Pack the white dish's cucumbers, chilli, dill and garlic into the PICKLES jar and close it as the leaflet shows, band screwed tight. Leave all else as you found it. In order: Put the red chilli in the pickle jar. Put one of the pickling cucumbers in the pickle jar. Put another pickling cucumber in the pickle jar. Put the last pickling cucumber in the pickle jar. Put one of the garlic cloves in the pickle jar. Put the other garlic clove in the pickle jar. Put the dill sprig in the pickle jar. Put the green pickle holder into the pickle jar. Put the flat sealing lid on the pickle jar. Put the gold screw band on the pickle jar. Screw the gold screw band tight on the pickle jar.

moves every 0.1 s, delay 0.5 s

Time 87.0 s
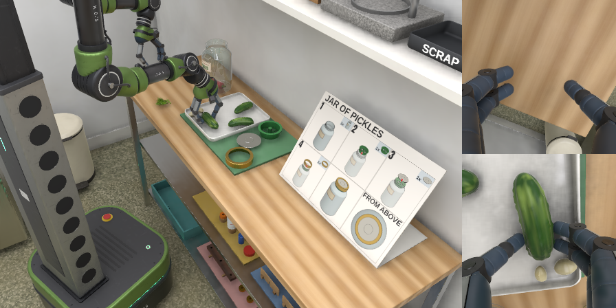C539 R466722579500600500410500456031t500475646i512524647m488523647e400642505 L405712668524596486435504424060t500539645i512462647m488462647e354625626

hold
hold
R499489499
R499478500502501500500
R500466503508504500500i500491497
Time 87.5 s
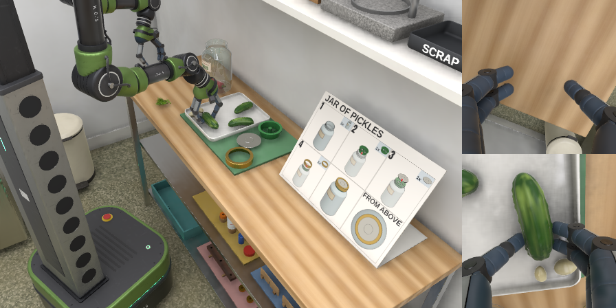C539 R466722579500600500410500456029t500476646i512522647m488522647e400642505 L405712668524596486435504424060t500539645i512462647m488462647e354625626

R500460508515507500500
R501458515520509500500
R501458523523511500500
R502458531524511500500
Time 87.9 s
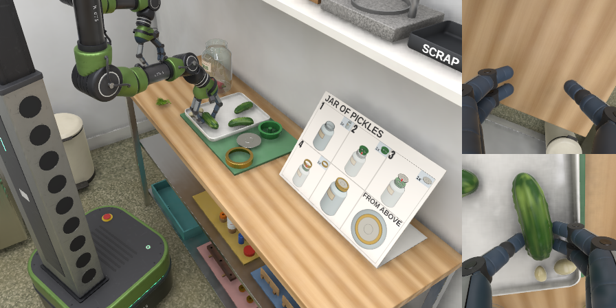C539 R466722579500600500410500456029t500476646i512522647m488522647e400642505 L405712668524596486435504424060t500539645i512462647m488462647e354625626

R503457536525511500500
R503456540525511500500
R503454541525511500500
R503452541525511501500
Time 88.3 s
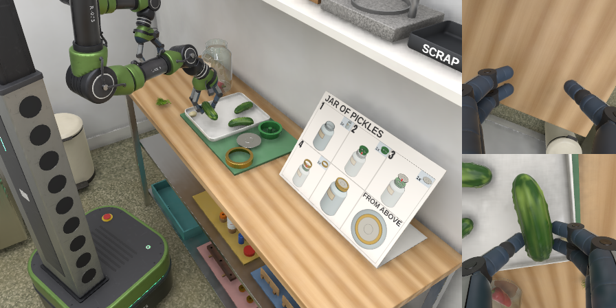C539 R466711581500599512408505461029t500476646i512522647m488522647e396641501 L405712668524596486435504424060t500539645i512462647m488462647e354625626

R504451540525511501500
R504451539525510501500
R504451538525510500500
R503453536525510501500
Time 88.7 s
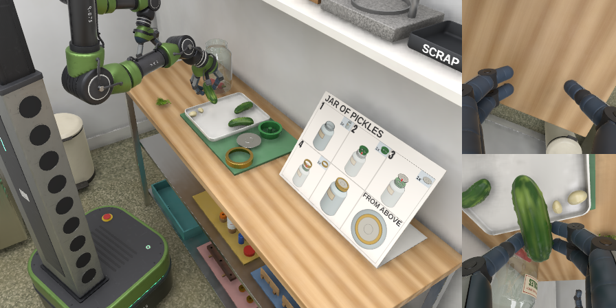C539 R467697592503593537404513475029t500476646i512522647m488522647e395641500 L405712668524596486435504424060t500539645i512462647m488462647e354625626

R503455536525510501500
R504460536525510501500
R504465536526509502500
R504473538526509502500
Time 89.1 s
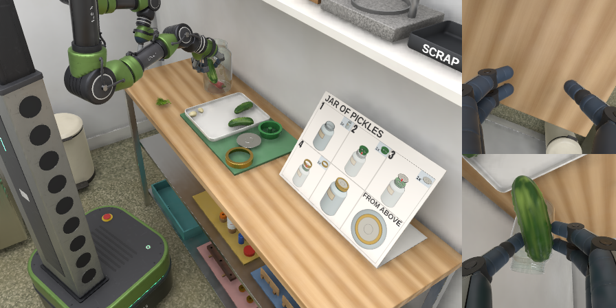C539 R469682606508580560402516491029t500476646i512522647m488522647e397641500 L405712668524596486435504424060t500539645i512462647m488462647e354625626

R505479539526508502500
R505488543526508503500
R505496544525508503500
R503503541523506503500
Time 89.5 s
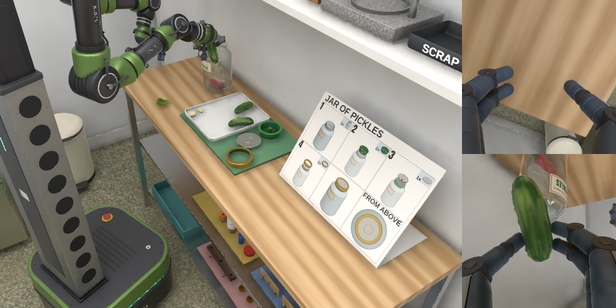C539 R470668618514562578401515506029t500476646i512522647m488522647e399642502 L405712668524596486435504424060t500539645i512462647m488462647e354625626

R502505535519505503500
R501504523513503502500
R500502512
hold
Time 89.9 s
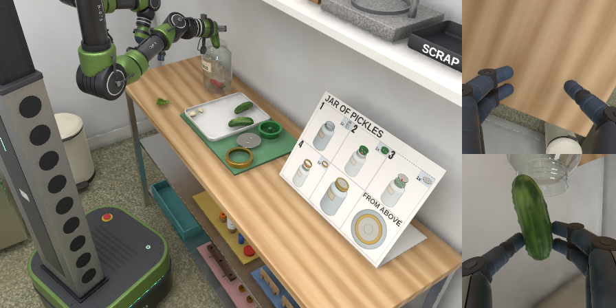C539 R472660631521539590402509519029t500476646i512522647m488522647e403643507 L405712668524596486435504424060t500539645i512462647m488462647e354625626

hold
hold
hold
R499510499
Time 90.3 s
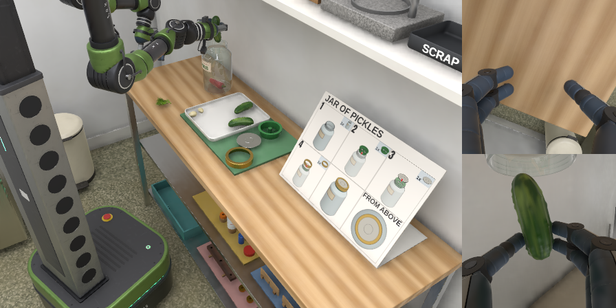C539 R473661642525521594403502526029t500476646i512522647m488522647e407643515 L405712668524596486435504424060t500539645i512462647m488462647e354625626

R499520499
R499529499
R499531499
R499528499
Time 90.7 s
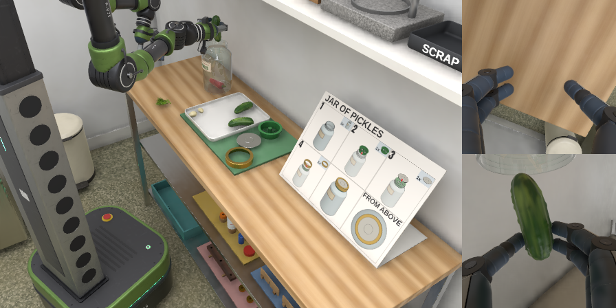C539 R473661644526517595404500527029t500476646i512522647m488522647e408643516 L405712668524596486435504424060t500539645i512462647m488462647e354625626

R499522499
R499514499t500507498i500496498m500495498
Rt500499499i500503499m500503499
Rt500493500i500508500m500508500
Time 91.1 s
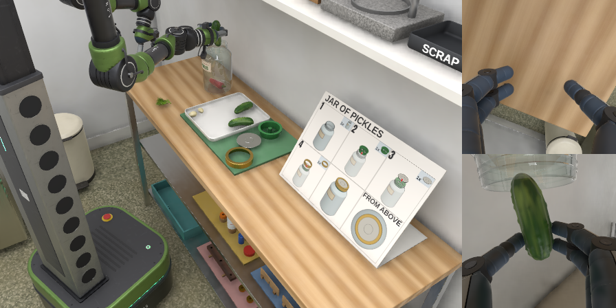C539 R473668644526517595404500527029t500476646i512522647m488522647e408643517 L405712668524596486435504424060t500539645i512462647m488462647e354625626

Rt500492500i500508500m500508500
hold
Rt500497500i500503500
R500499499m500501500
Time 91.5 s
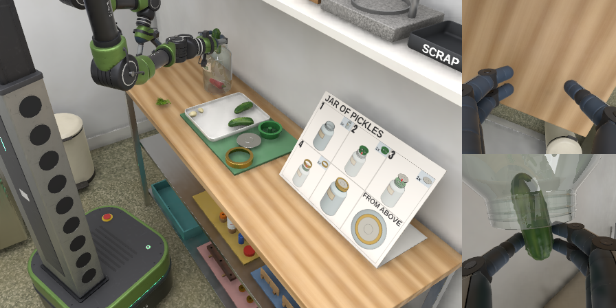C539 R473675644526517595404500527029t500476646i512522647m488522647e409643518 L405712668524596486435504424060t500539645i512462647m488462647e354625626

hold
hold
hold
hold
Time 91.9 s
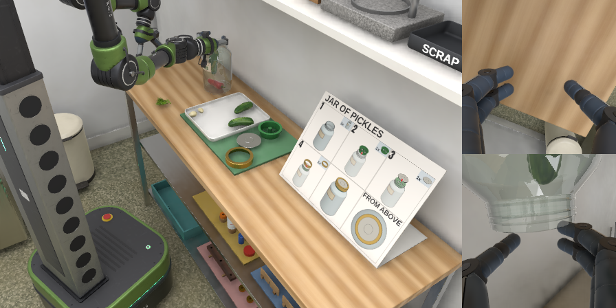C539 R473675644526517595404500527043t500469645i512530647m488529647e409643519 L405712668524596486435504424060t500539645i512462647m488462647e354625626

hold
R499498498
R499492494498501501500
R498484489496502503500
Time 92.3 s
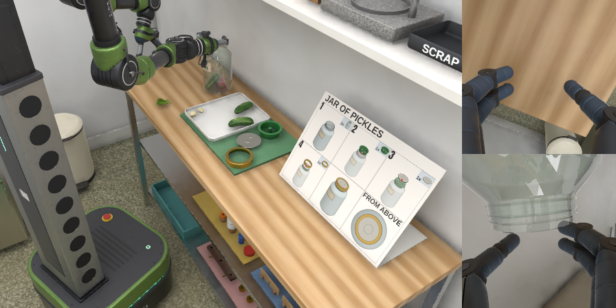C539 R473675644526517595404500527045t500468645i512530647m488530647e409643519 L405712668524596486435504424060t500539645i512462647m488462647e354625626

R499479484491504506500
R501480480486506509500
R504485477483507511500
R508492474481508513500
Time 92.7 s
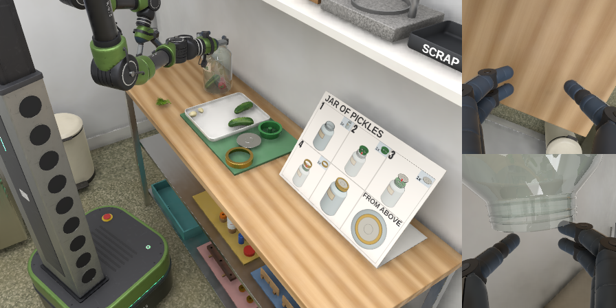C539 R473675644526518595404500527045t500468645i512530647m488530647e409643519 L405712668524596486435504424060t500539645i512462647m488462647e354625626

R512500472480508514500
R515505471479508514500
R518510470479508514500
R520514469479508514500
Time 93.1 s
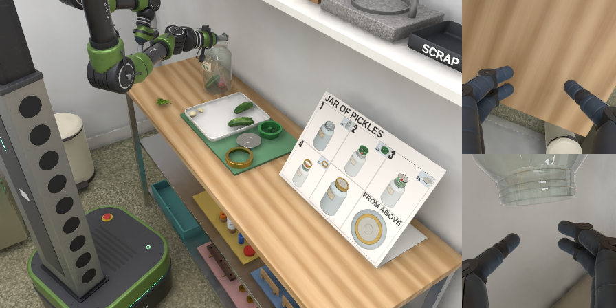C539 R473669639529528591405497532045t500468645i512530647m488530647e407643515 L405712668524596486435504424060t500539645i512462647m488462647e354625626

R523518468480508514500
R525520467480508514500
R526524467480509513500
R527525468480509513500
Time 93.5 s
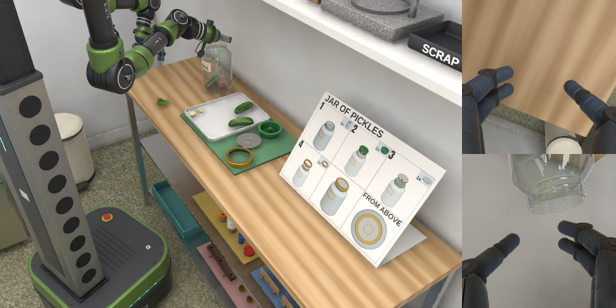C539 R478670631531551580409491541045t500468645i512530647m488530647e407643515 L405712668524596486435504424060t500539645i512462647m488462647e354625626

R527528468479509513500
R527529470479509513500
R526531471479509513500
R524533473480509513500
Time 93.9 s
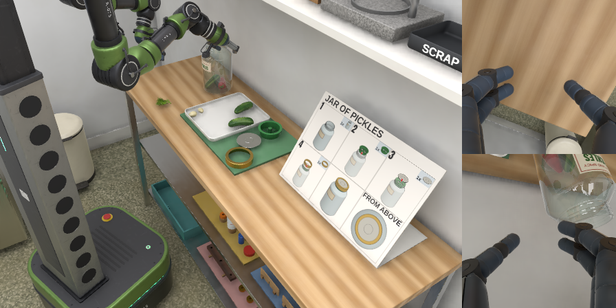C539 R484675622529569566414489550045t500468645i512530647m488530647e410643519 L405712668524596486435504424060t500539645i512462647m488462647e354625626

R522535475480509514500
R520537478480509514500
R517539483480509513500
R514540486480508513500
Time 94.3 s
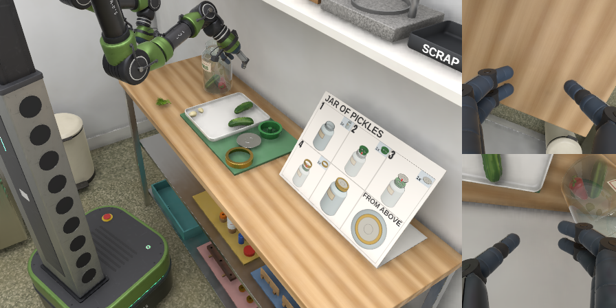C539 R494685611523587544422490561045t500468645i512530647m488530647e415642526 L405712668524596486435504424060t500539645i512462647m488462647e354625626

R509537491482507511500
R505530494486506509500
R502519497491504505500
R500509498
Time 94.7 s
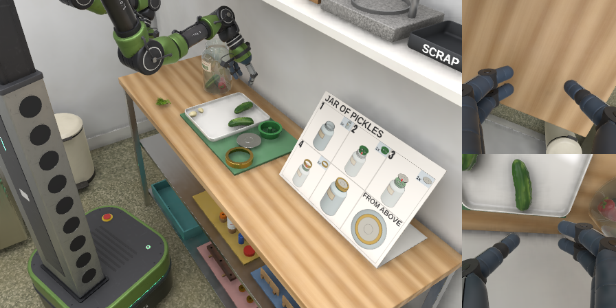C539 R501697603512597522429493570045t500468645i512530647m488530647e424639535 L405712668524596486435504424060t500539645i512462647m488462647e354625626

hold
hold
R499499499500500500500
hold
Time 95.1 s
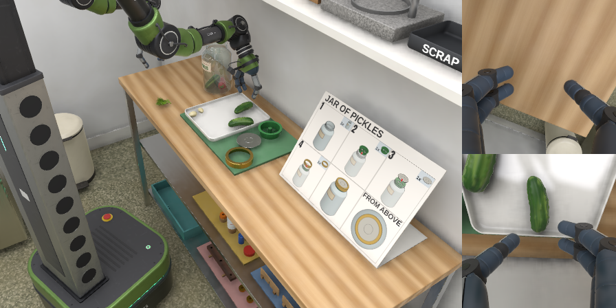C539 R504709600501600503435499576045t500468645i512530647m488530647e435632547 L405712668524596486435504424060t500539645i512462647m488462647e354625626

R499500500500501500500
R497507500500506500500
R496515500500511500500
R495524499500511500500
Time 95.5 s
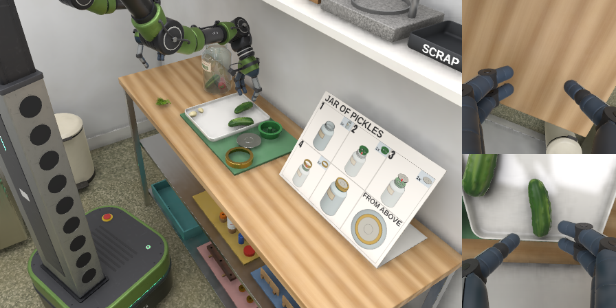C539 R504711599500600500436500577045t500468645i512530647m488530647e438630550 L405712668524596486435504424060t500539645i512462647m488462647e354626626

R497528499500508500500
R498526499
R498520499
R498512499
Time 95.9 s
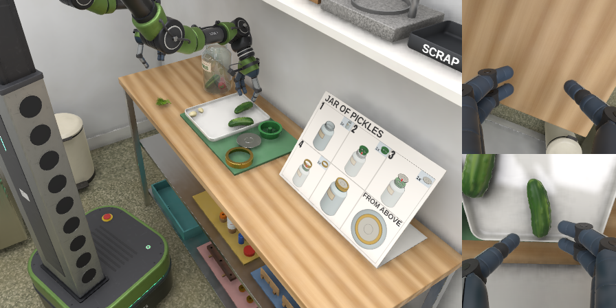C539 R504712599500600500439500579045t500468645i512530647m488530647e438630550 L405712668524596486435504424060t500539645i512462647m488462647e354625626

R499505499
hold
Rt500504500i500496500m500496500
Rt500512500i500488500m500488500
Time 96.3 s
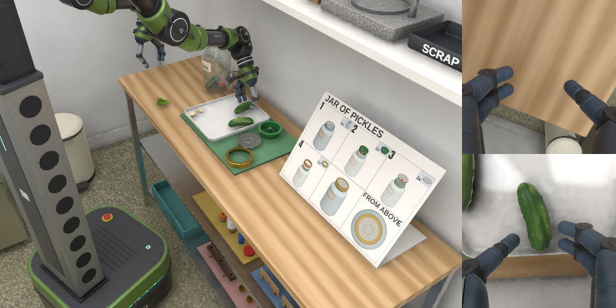C539 R503719600500600500446500584045t500468645i512530647m488530647e442626555 L405712668524596486435504424060t500539645i512462647m488462647e354625626

Rt500512500m500488500
Rt500512500i500488500m500488500
Rt500502500i500498500m500498500
Rt500506498i500495498m500495498
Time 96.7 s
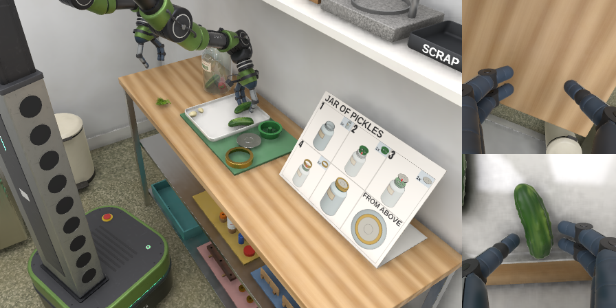C539 R503723600500600500446500584045t500468645i512530647m488530647e444624557 L405712668524596486435504424060t500539645i512462647m488462647e354626626

Rt500511496i500491497m500491497
Rt500512496
hold
hold
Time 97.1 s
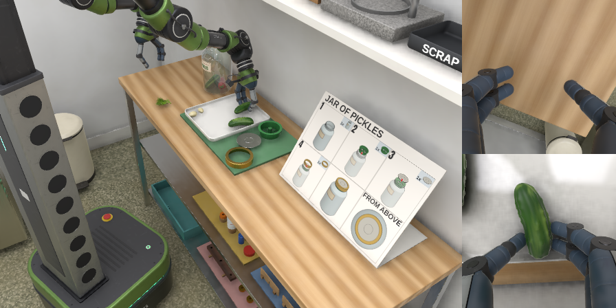C539 R503723600500600500446500584026t500477646i512521647m488521648e444624557 L405712668524596486435504424060t500539645i512462647m488462647e354625626

hold
hold
R498498499
hold
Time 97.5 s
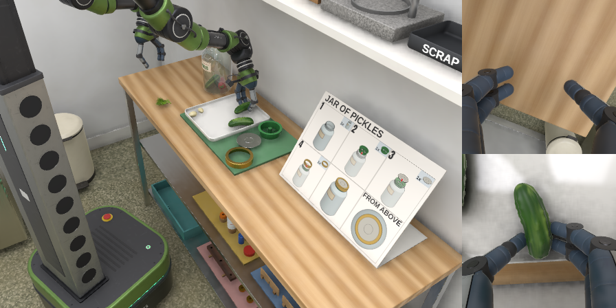C539 R503723600500600500446500584025t500478646i512521647m488520647e444624557 L405712668524596486435504424060t500539645i512462647m488462647e354625626

hold
R499498499
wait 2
R499489499
R499478499501500499500
R497463502503501495500
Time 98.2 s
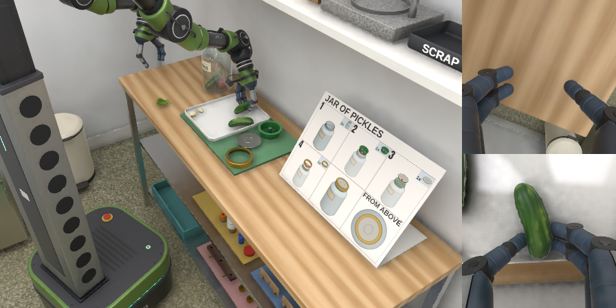C539 R503723600500600500446500584025t500479645i512521647m488520647e444624557 L405712668524596486435504424060t500539645i512462647m488462647e354626626

R494451506506502490500
R489441512508502486500
R486436517510502484500
R483434522510502483500
R482435526510502483500
R481436530510502483500
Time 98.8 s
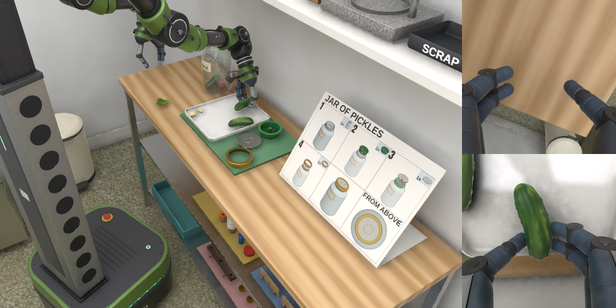C539 R503718600501600501446500584025t500479645i512521647m488520647e440628553 L405712668524596486435504424060t500539645i512462647m488462647e354626626

R480438532511502482500
R477441533512502481500
R476445533512502480500
R475453533512502479500
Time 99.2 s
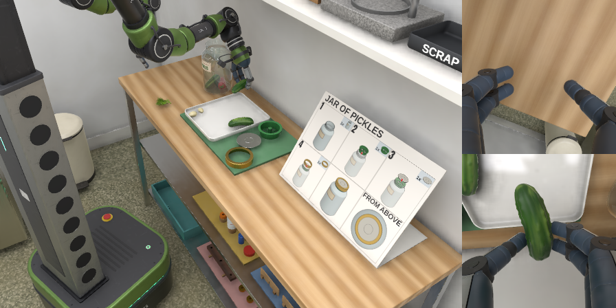C539 R500699605517598510448500585025t500479645i512521647m488520647e429635545 L405712668524596486435504424060t500539645i512462647m488462647e354625626

R475461532512502479500
R475470531512502478500
R476477531512502478500
R476486531512502478500
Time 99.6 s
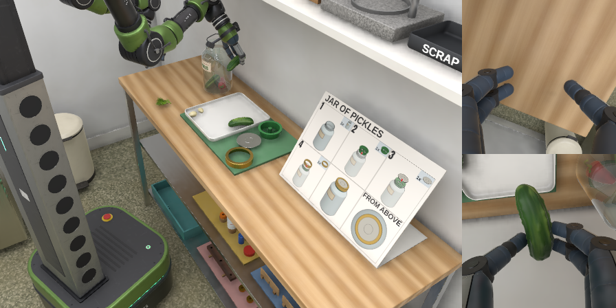C539 R494679615536591521450500586025t500479645i512521647m488520647e423637543 L405712668524596486435504424060t500539645i512462647m488462647e354625626

R476492531512501478500
R476498531511501477500
R476502531511501478500
R478505529511501479500
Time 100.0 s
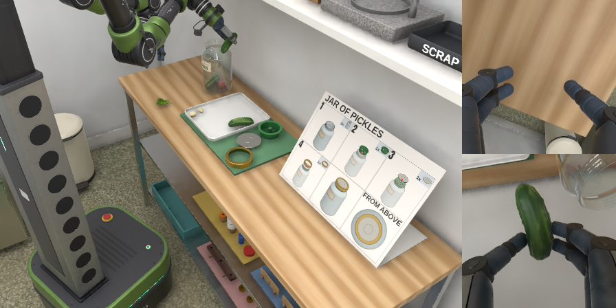C539 R487666625556577531452500588025t500479645i512521647m488520647e418638543 L405712668524596486435504424060t500539645i512462647m488462647e354625626

R481507525510501482500
R487506517507500487500
hold
R497501503
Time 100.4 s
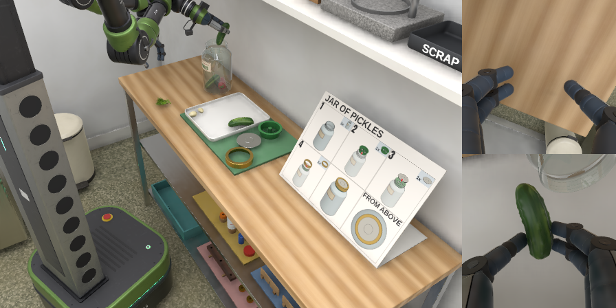C539 R480662635573557538454500589025t500479645i512521647m488520647e413637545 L405712668524596486435504424060t500539645i512462647m488462647e354625626

R499499500
hold
hold
hold
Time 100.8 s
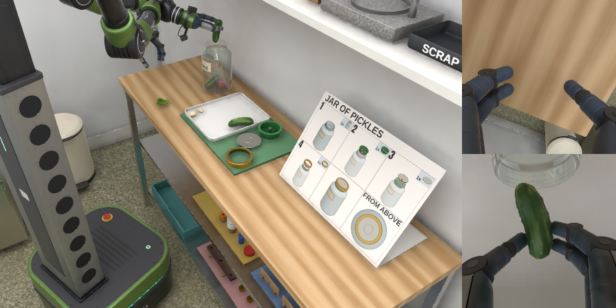C539 R474663644583537542455500589025t500479645i512521647m488520647e410636550 L405712668524596486435504424060t500539645i512462647m488462647e354625626

hold
R501500499
hold
hold
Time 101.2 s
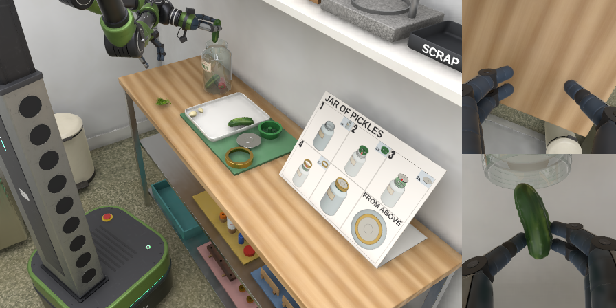C539 R473664645584534543455500589025t500479645i512521647m488520647e410635551 L405712668524596486435504424060t500539645i512462647m488462647e354625626

hold
R500512498
R500525498
R500532498
R500529499
R499519499t500506498i500495498m500495498
R499510499t500498499i500502499m500503499
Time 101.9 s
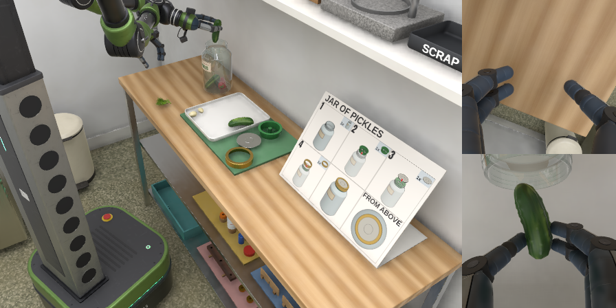C539 R474664645584534543455500589025t500479645i512521647m488520647e410635551 L405712668524596486435504424060t500539645i512462647m488462647e354625626

Rt500493500i500507500m500507500
Rt500492500i500508500m500508500
hold
Ri500503500
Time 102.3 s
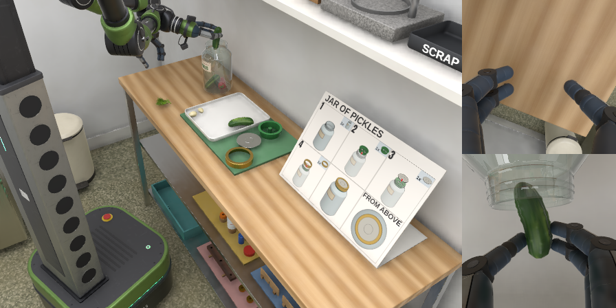C539 R474671645584534543455500589025t500479645i512521647m488520647e410635553 L405712668524596486435504424060t500539645i512462647m488462647e354625626

Rt500499500m500501500
hold
hold
R495489495499501503500
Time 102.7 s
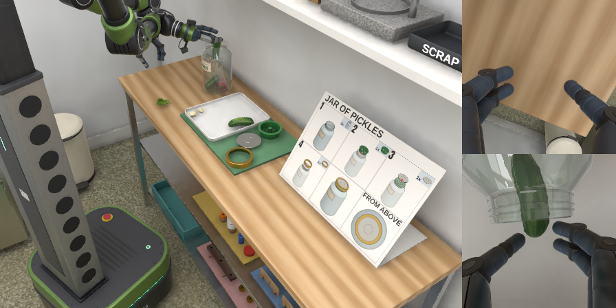C539 R473675645584534543455500589035t500473645i512526646m488525646e410634553 L405712668524596486435504424060t500539645i512462647m488462647e354625626

R492480490498502507500
R492476480495503513500t500503500i500497500m500497500
R496480469493503519500t500502500i500498500m500498500
R502489456492504523500t500503500i500498500m500498500
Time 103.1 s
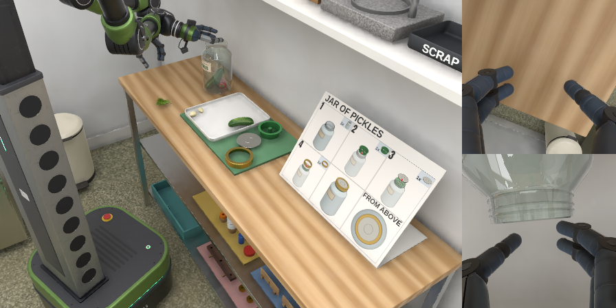C539 R473675645584534543455500589041t500470645i512529646m488529647e410634553 L405712668524596486435504424060t500539645i512462647m488462647e354625626

R509499446492504525500t500500501
R514509438492505524500t500499500
R518517433492505524500t500499500
R520522431492505523500
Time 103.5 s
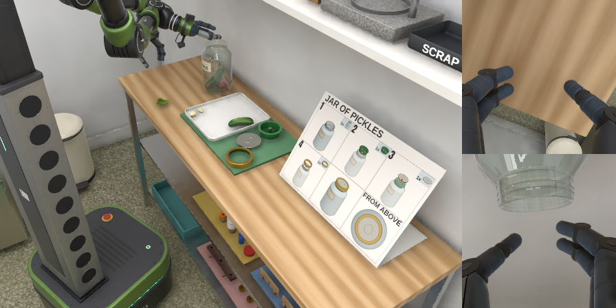C539 R472670642581542540456499590039t500471645i512528646m488528647e410636551 L405712668524596486435504424060t500539645i512462647m488462647e354625626

R522525431492505523500
R523528431493505522500
R523531432493505522500
R522534433493505522500
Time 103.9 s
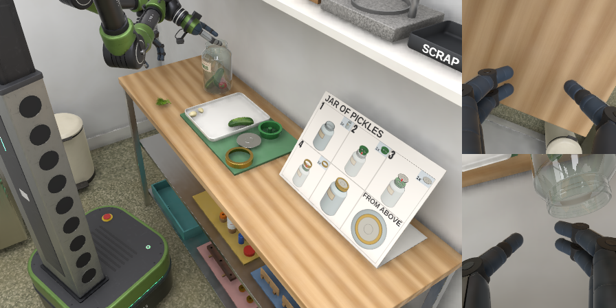C539 R474670625569565531461497592037t500472646i512527646m488527646e412639541 L405712668524596486435504424060t500539645i512462647m488462647e354625626

R522537435492505522500
R521540439492505523500
R520544444491505524500
R517547453491505524500
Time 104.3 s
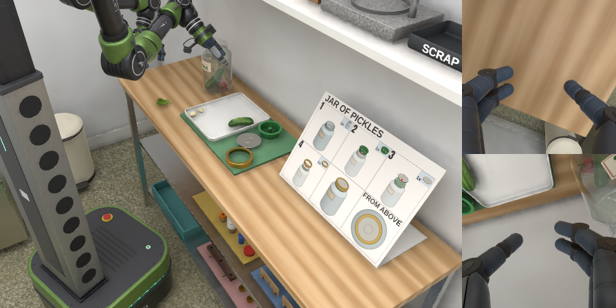C539 R481679604551583522467496594037t500472645i512526646m488527646e413641530 L405712668524596486435504424060t500539645i512462647m488462647e354625626

R514548463492505524500
R509543475493504520500
R506535485494504516500
R502522493
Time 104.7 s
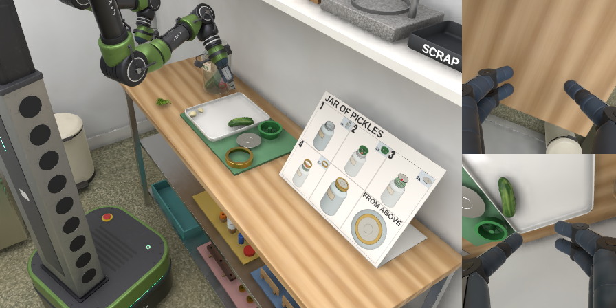C539 R488691584530595512473496596037t500472645i512526646m488527646e414642525 L405712668524596486435504424060t500539645i512462647m488462647e354625626

R500511497498502505500
hold
hold
hold
